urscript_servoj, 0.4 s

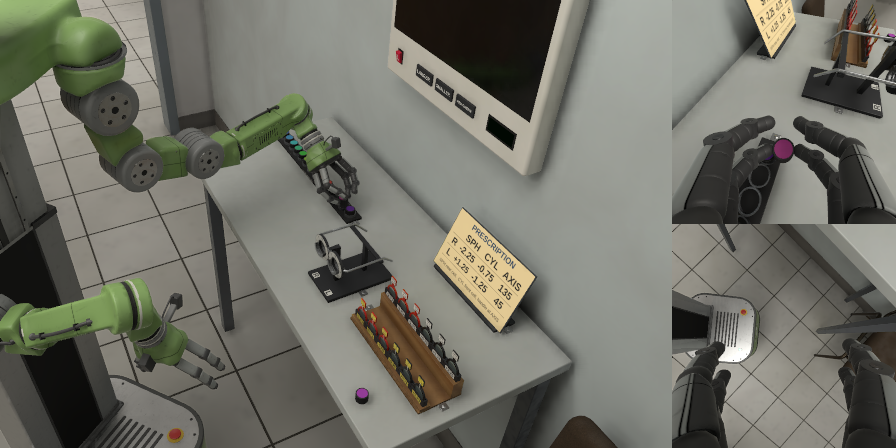R joints -15 -39 72 85 142 143 139, 384 -41 105, 4 31 -95, 99 12 9, 126, tips 18 -74 147, 18 74 147, -18 74 147, -18 -74 147. L joints 70 12 49 34 87 -114 42, 432 612 90, 71 -25 -66, -33 -95 1, 19, tips 18 17 146, 18 -18 146, -18 -20 147, -18 19 147. Torso joints 695. Base. Camera 945 -613 1100, -31 70 -64, 91 42 3
servoj([-0.2602, -0.6841, 1.2648, 1.4888, 2.4803, 2.4879, 2.4238]) # right
rq_move(0) # right
set_thumb([0.018, -0.074, 0.147]) # right
set_index([0.018, 0.074, 0.147]) # right
set_middle([-0.018, 0.074, 0.147]) # right
set_ring([-0.018, -0.074, 0.147]) # right
servoj([1.2239, 0.2136, 0.8466, 0.5976, 1.5107, -1.9831, 0.7322]) # left
rq_move(216) # left
set_thumb([0.018, 0.017, 0.146]) # left
set_index([0.018, -0.018, 0.146]) # left
set_middle([-0.018, -0.020, 0.147]) # left
set_ring([-0.018, 0.019, 0.147]) # left
set_torso([0.695])
set_base([0.000, 0.000, 0.0000])

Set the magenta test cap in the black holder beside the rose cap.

servoj([-0.2588, -0.6832, 1.2646, 1.4877, 2.4806, 2.4877, 2.4226]) # right
servoj([1.3175, 0.2791, 0.7499, 0.5790, 1.4206, -1.8245, 0.6740]) # left
rq_move(217) # left
set_index([0.018, -0.017, 0.146]) # left
set_middle([-0.018, -0.013, 0.145]) # left
set_ring([-0.018, 0.013, 0.145]) # left
set_base([0.000, 0.000, 0.0002])
